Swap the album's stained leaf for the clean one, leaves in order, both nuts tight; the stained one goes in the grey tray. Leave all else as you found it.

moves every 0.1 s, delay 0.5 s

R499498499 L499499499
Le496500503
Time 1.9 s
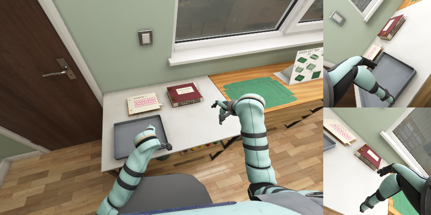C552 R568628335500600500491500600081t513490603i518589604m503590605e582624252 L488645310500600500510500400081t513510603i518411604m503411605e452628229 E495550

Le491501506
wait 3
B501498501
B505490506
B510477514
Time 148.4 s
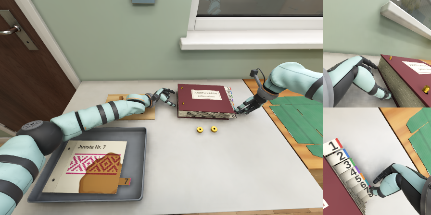C550 R586611333429569488569572511005t513526605i513552605m505537563e619547263 L514612353589546502499505400048t512502605i513419606m505463562e421578281 E498531

R492474495520485483500 L499477498t500490500i500510500
R488478495520483483500 L500479498t500491500i500511500
R487482494517479484500 L501482498500501500500t500491500i500512500
R485486494511475485500 L503485498500503501500t500491500i500507500
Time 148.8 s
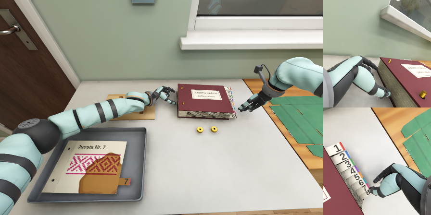C550 R588603331435575490572566522006t513526605i513553605m505537563e621542258 L514607353589546502499505400036t513494605i513428606m505463562e419575282 E498531

R482489494507472487500 L505488497499507501500t500490500i500507500
R480491493506471487500 L505492497498511501500t500500499i500504499
R480492492506471487500 L503493499499513502500t500499500e536430513
R480492491506471487500 L501493501499512502500t500499499i500503499e542445507
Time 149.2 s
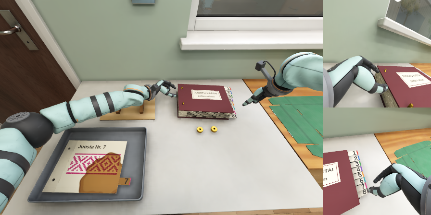C550 R585595330455589500576538553006t513526605i513553605m505537563e624538253 L514599353589546501499505400021t513485605i513438606m505463562e418571283 E498531

R480493491506471487500 L503496498498513503500m500500499
R479493492506471487500 L505498497499514503500t500499500i500500501m499500500
R483494493504477490500 L504499497499511502500i500499500
R491496496502488495500 L502499497499505501500t500499500i500499500
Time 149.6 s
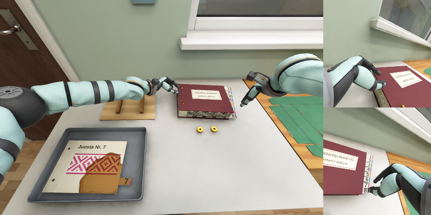C550 R578591327476597496551516584006t513526605i513553605m505537563e625537251 L517595352588547489486503401010t513477605i513446605m505463562e422554287 E498531

Lt500499500i500501500m500500501
Lm501500500
L499498498500500500500m501500499
Lt500499500i500499500m501500500
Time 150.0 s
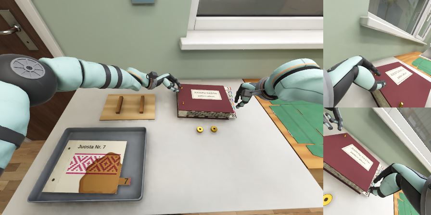C550 R570588324498600500511501599006t513526605i513553605m505537563e625537251 L519594352582550472467501406008t513476604i513448605m505463562e438537289 E498531

Lt500498500i500499500m500500501
Lm500500501
hold
R498498499
R497498498
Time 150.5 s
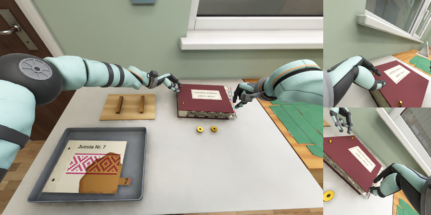C550 R569588324500600501505499600006t513526605i513553605m505537563e625537251 L519594351581550469464500407007t513476604i513448605m505463562e441537289 E498531

hold
R499498499
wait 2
Rt500496500i499505501m500500502
Rt499486502i500513503m499502516
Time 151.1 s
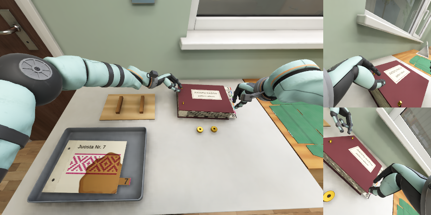C550 R569588324500600501505499600006t513526605i513553605m505537563e625537251 L519594351581550469464500407006t513474604i513447605m506463563e441537289 E498531

Rt500477501i501523502m498520535
Rt500468498i502526499m498539538
Ri503519498m499550527
Ri504514497m500538510
Ri503508498
Rt500497499i502506498m500507499
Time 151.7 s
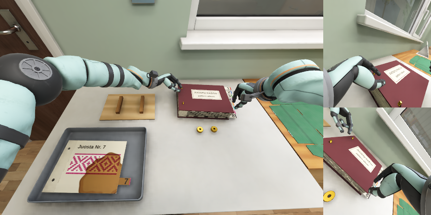C550 R569588324500600501505499600012t513523605i513557606m505536567e625537251 L519594351581550469464500407006t513474604i513447605m506463563e441537289 E498531

Ri501503499
hold
Rt500499500
R497498498500499500500t500508501i500493501m500497500 L500499498
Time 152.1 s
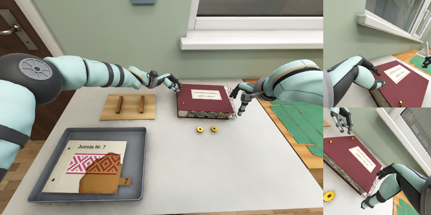C550 R569588324500600501505499600078t513493604i516584606m503583606e625537251 L519594351581550469464500407006t513474604i513447605m506463563e441537289 E498531

R487500494500491500500t500514501i500487501m500491500 L504501498
R477501490500482500500t500516501i500485501m500488500 L508503498
R473501488500478500500t500514500i500487500m500488500e498501505 L506504498
R472501488500477500500t500513500i500487500m500488500 L502504499
R472502488500477500500t500506500i500489500m500488500 L500503499
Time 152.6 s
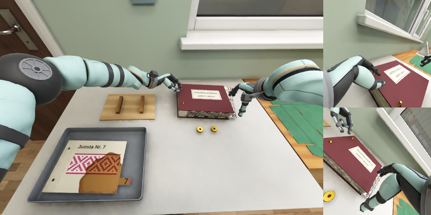C550 R569588324500600501505499600081t513490603i518589604m503589605e625537251 L519594351581550469464500407006t513474604i513447605m506463563e441537289 E498531

R472502488500478500500t500506500i500495500m500488500 L500502498
R473502487499478501500t500504500i500496500m500495500 L500503498
R473502487499478501500m500495500 L499503498
R476505489500478500500t500500501m500501500 L499502498
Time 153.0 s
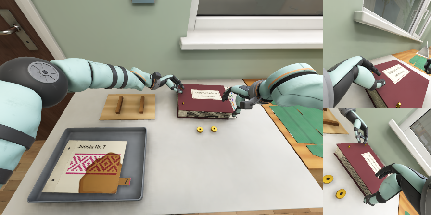C550 R561589320500600500482500598058t513505604i518574605m503578605e624537252 L522596351581550469464500407006t513474604i513447605m506463563e443539290 E498531

R479509491500479500500t500501500m500498500 L500502498
R485515493500487500500i500499500 L500503498
R491521495 L499503499
R495526497t500501500i500501500 L499503498
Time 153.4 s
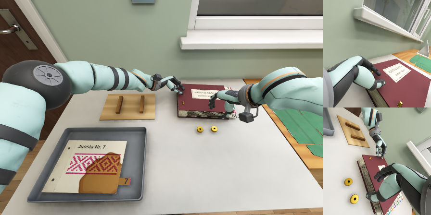C550 R549590315500600500450500586039t513513604i518564605m503565605e623539255 L522598351581550469464500407006t513474604i513447605m506463563e443541290 E498531

R498527499i500501500 L500504498t498500500
R500517500 Li499500500
R500505500
Lt497500500
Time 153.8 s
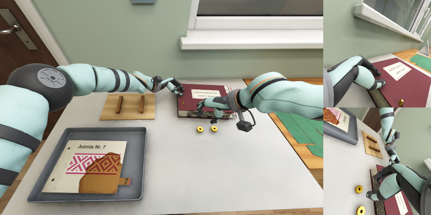C550 R540595311500600500427500569035t513515605i518562605m503564605e621544259 L523600351581550469464500407006t514474604i513447605m506463563e444542290 E498531

Lt496500500
hold
Li498499500
Lt495500500
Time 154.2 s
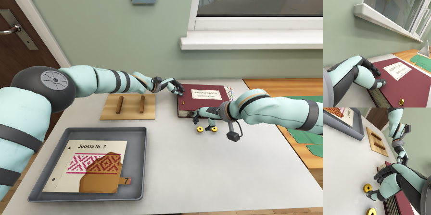C550 R539606311500600500427500569034t513516604i518563605m503563605e620550261 L523600352581550469464501407006t515474604i514448605m506463563e444543290 E498531

R499498501
Lt495500500i498499500
Lt495500500
Li498499500
Lt494500500
R500503499
R500510498 Li498499500
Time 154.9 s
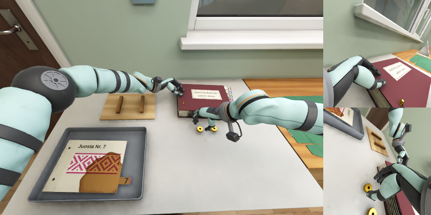C550 R539606312500600500427500569034t513516604i518563605m503563605e620550262 L523600352581549469464501407006t514474604i513448605m506463563e444544290 E498531

R500513499500499501500 L499505499t494501500
R500512499
R499508500500500500500 Lt493501499
R499504500
hold
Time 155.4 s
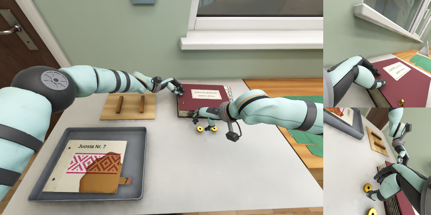C550 R539608311500600500427500569034t513516604i518563605m503563605e620551262 L523600352581549469464501407006t514474605i513447605m506463563e444544291 E498531

hold
R499499500
Lt492500500i498498501
hold
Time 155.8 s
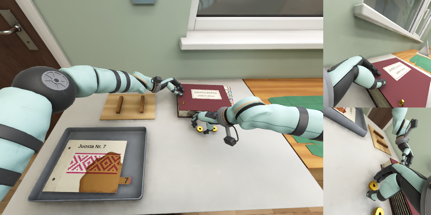C550 R539612311499600500427500568034t513516604i518563605m503563605e620554262 L523600352581549469464501407006t514474605i513448605m506463563e444544291 E498531

hold
Rt500503500i500497500m500497500
Rt500505500i500495500m500495500
Rm500495500 Lt491500499
Rt500505500i500495500m500495500 Li498497500
Rt500504500i500495500m500495500
Rt500504500i500495500m500495500
Rt500499500i500497500m500495500 Lt491500498i498497500
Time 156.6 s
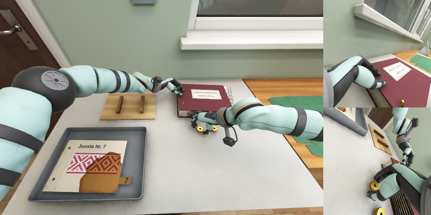C550 R539613311500600500427500568033t513516604i518562605m503563605e620554262 L523600352581549469464501407006t514474605i513448606m506463563e444544291 E498531

Rt500501500i500499500m500499500 Lt490500498
Rt500507498i500496499m500499499
Rt501514497i499493498m500498499 Lt494500499i499498500
Rt501516495i499492497m500497498 Lt498499500i500499500m500500499
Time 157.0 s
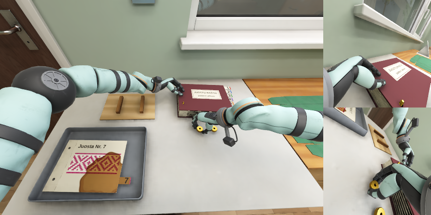C550 R539613311500600500427500568022t513522605i518556605m503556605e620554262 L523600352581549469464501407006t514474605i513448605m506463563e444544291 E498531

Rt501514496i499492497m500496498 Lt499499500
Ri500490497m500495498 Li500500501m500500498
hold
hold
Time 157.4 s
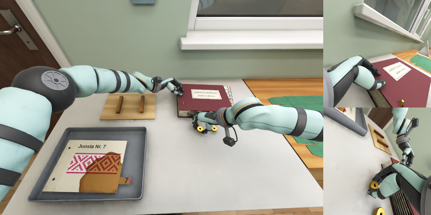C550 R539613311500600500427500568020t513522605i518554606m503554605e620554262 L523600352581549469464500407006t514474604i513448605m506463563e444544291 E498531

R500494500 Li499499500
R500488500500499499500 Li499499500
R499477500500491499500
R499466500500481500500 Li499500500
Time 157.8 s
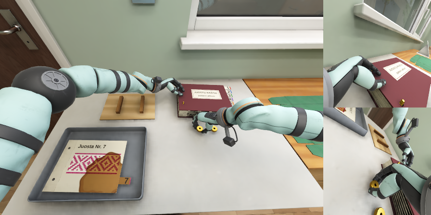C550 R539613311500600500427500568018t513524604i518554605m503554605e620554261 L523600352581549469464501407006t515474604i514448605m506463561e444544290 E498531

R498461503499476500500
R494462508499473500500
R486473520500470500500
R478487531500468500500
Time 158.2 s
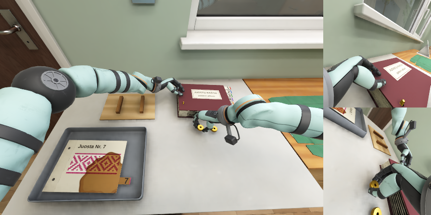C550 R539609311500600500425500566017t513524604i518554605m503554605e620552261 L523600352581550469464501407006t515474604i514448605m506463561e444544290 E498531

R475495537500467500500
R474497538500467500500
R475499535500469500500
R479501529501472500500
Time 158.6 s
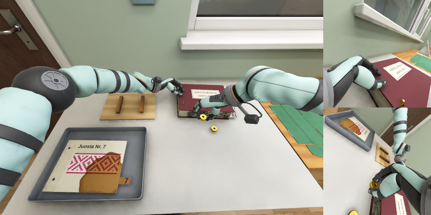C550 R537594314501600500406501533017t513524604i518554605m503554605e619546263 L523600352581550469464501407006t515474604i514448605m506463561e444544291 E498531

R486504520501478500500
R493507511501486500500
R498506504501493500500
hold
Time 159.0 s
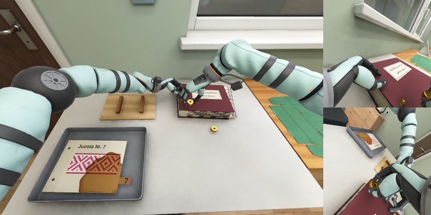C550 R527592330500600499401500483017t513524604i518554605m503554605e600552281 L523600352581549469464501407006t515474604i514449605m506463561e444544290 E498531

R500499500
hold
hold
hold
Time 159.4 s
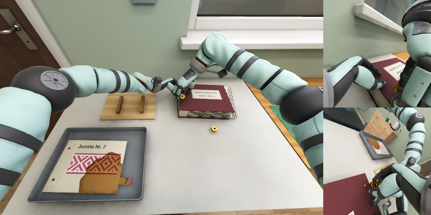C550 R522594338499600499411499455017t513524604i518554605m503554605e581554290 L523600352581549469464501407006t515474604i514449605m506463561e444543290 E498531

hold
R501500499
hold
hold
hold
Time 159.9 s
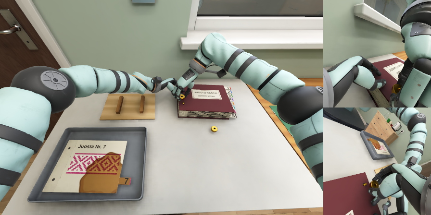C550 R521594338500600500411500455017t513524604i518554605m503554605e580554291 L523600352581549469464501407006t515474604i514449605m506463561e444543290 E498531

R504500494500500499500
R507501489500499499500
R505502491
R502502496
R500502499
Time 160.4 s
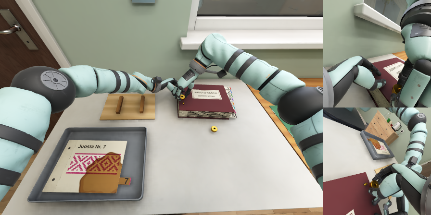C550 R522595338500600500411500455017t513524604i518554605m503554605e580554290 L523600352581549469464501407006t515474604i514449605m506463561e444543290 E498531

R500503500
R500502500500501500500
R500501499500503500500
R500500499500510500500e507498497
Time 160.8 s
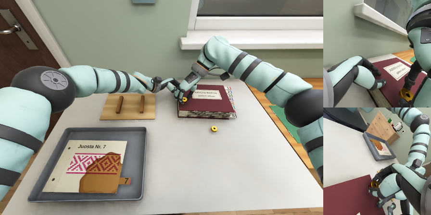C550 R524596335500600500411500454017t513524604i518554605m503554605e584555289 L523600352581549469464501407006t515474604i514449605m506463561e444543290 E498531

R500499500500518500500
R500499499500528500500
R500499499500536500500
R500499500501535500500
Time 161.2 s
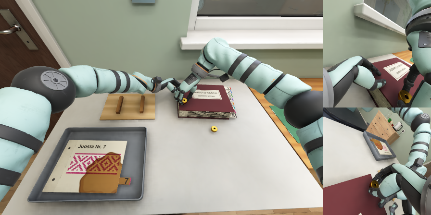C550 R524597335500600500411500455017t513524604i518554605m503554605e584556289 L523600352581549469464501407006t515474604i514449605m506463561e444543290 E498531

R499499500501528501500
R500499499500516501500
hold
hold
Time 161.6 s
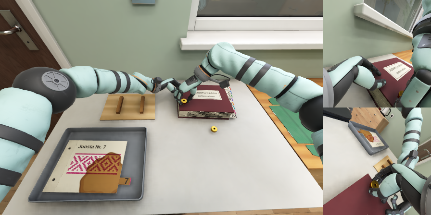C550 R524597335501600500401501488017t512524604i518554605m503554605e591555286 L523600352581549469464501407006t515474604i514449605m506463561e444544290 E498531

R500499500t501510498i499493498m501496499
Rt500503499i500498499m500499499
Rt500499500i500501500m500501500
Rt500499500i500501500m500501500
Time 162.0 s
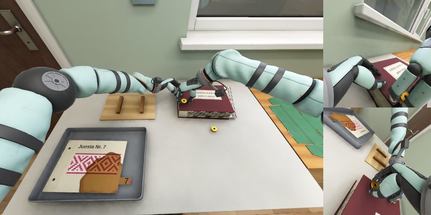C550 R523597335500600500402500521017t512524604i518554605m503554605e599553282 L523600352581549469464501407006t515474604i514449605m506463561e444544290 E498531

Rt500498500i500502500m500502500
Rt500498500i500502500m500502500
Rt500494500i500506500m500506500
Ri499506500m500506500
Rt501496500
hold
R499499499500499500500
R499499500500494500500
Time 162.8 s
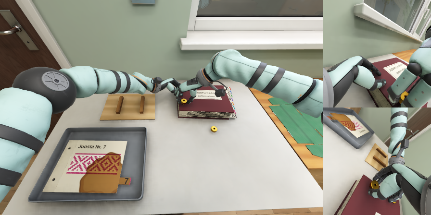C550 R524597335500600500402500521023t512521604i519557605m503557605e599553282 L523600352581549469464501407006t515474604i514449605m506463561e444544290 E498531

R500499500500485500500
R500499500500471499500
R498500499500461499500
R494500498500467500500
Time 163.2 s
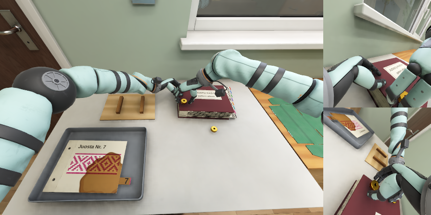C550 R524597335500600500402500521033t513517604i518563605m503562605e599553282 L523600352581549469464501407006t515474604i514449605m506463561e444544290 E498531

R492500497500480500500
R494499493500490500500
R497499490
R495499490e502498500
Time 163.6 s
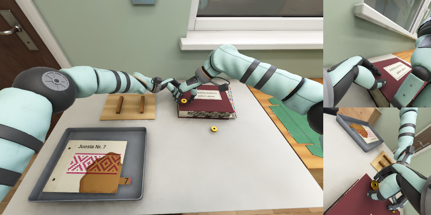C550 R523597335501600500401501488034t513517604i518563605m503563605e594555284 L523600352581550469464501407006t515474604i514449605m506463561e444544290 E498531

R491499491t501506500
R488499494
R486499498t499510499
R487500502t497511499
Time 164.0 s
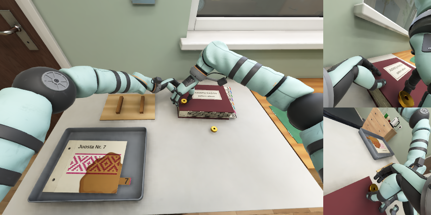C550 R521598333500600500408500461038t512512605i518563605m503563605e586557288 L523600352581549469464501407006t515475604i514449605m506463561e444544290 E498531

R489500506t493511499
R494499509t490509499
R499500511t489504499
R505500511t491498500
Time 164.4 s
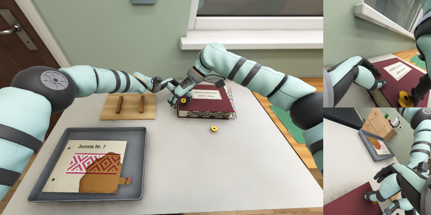C550 R517597330500600500408500461039t518511605i518563605m503563605e586556288 L523600352581550469464501407006t515474604i514449605m506463561e444544290 E498531

R509500509t493494500
R511500505t496491501
R513500501t499489502
R512500497t502489502
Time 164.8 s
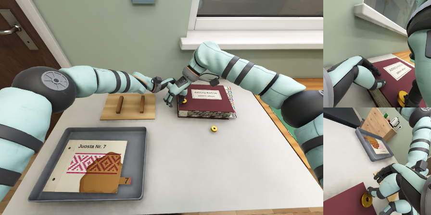C550 R515597333500600500408500461025t515525603i518563605m503563605e583556290 L523600352581549469464501407005t515474604i514448605m506463561e444544290 E498531

R510500494t505490502
R506500491t508494501
R501500489t508497501
R496499489t507501500
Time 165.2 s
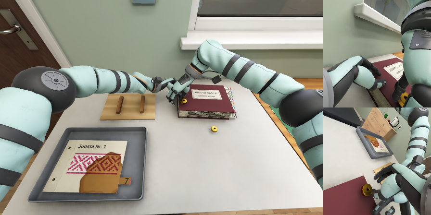C550 R518597336500600500408500461026t506524603i518563605m503563605e582556290 L523600352581549469464501407006t515474604i514449605m506463561e444544290 E498531

R492499491t505503500
R489499495t503505500
R488499498t500505499
R488499502t498507499
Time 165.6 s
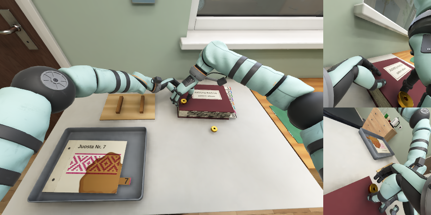C550 R521598333500600501408500461039t509511605i518563605m503563605e586556288 L523600352581549469464501407006t515474604i514449605m506463561e444543290 E498531

R490500506t495507499
R494500509t492508499
R498500511t488506500
R504500512t488500500
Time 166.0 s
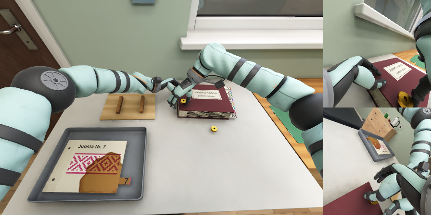C550 R518598330500600500408500462040t518510605i518563605m503563605e587556288 L523600352581550469464501407006t515474604i514449605m506463561e444544290 E498531

R510500510t489495501
R513501506t492490501
R515501502t496487502
R513501498t500486502
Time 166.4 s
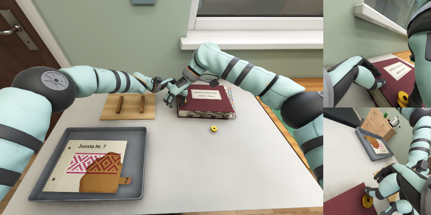C550 R514598333500600500408500462028t521522603i518563605m503563605e583557290 L523600352581550469464501407005t515473604i514448605m506463561e444544291 E498531

R510500493t504488502
R506499490t507492501
R501499489t506496501e506498498
R496499490t505500501
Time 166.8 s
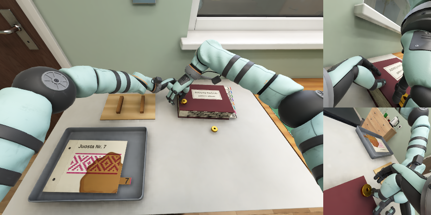C550 R518598336500600500408500461025t506525602i518563605m503563605e582556290 L523600352581549469464501407005t515474604i514448605m506463561e445544290 E498531

R492499492t503505500
R489499495t502507500
R488499498t500509499
R488499502t498511499
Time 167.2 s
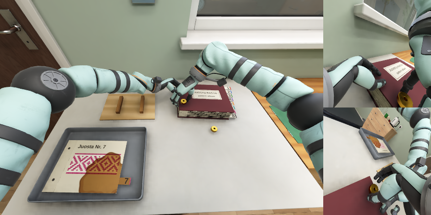C550 R521598333500600500408500461040t509510604i518563605m503563605e586557288 L523600352581550469464501407005t515474604i514449605m506463561e444543290 E498531

R489499506t495511499
R493499509t492510499
R498500511t489507499
R504500512t488501499
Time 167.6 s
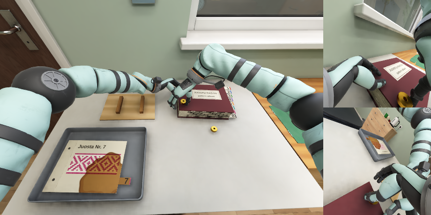C550 R518598330500600500408500462042t516508605i518563605m503563605e587556288 L523600352581550469464501407005t515474604i514449605m506463561e444544290 E498531

R509500510t490495500
R513501506t493491501
R514501502t497488502
R513500497t501486502
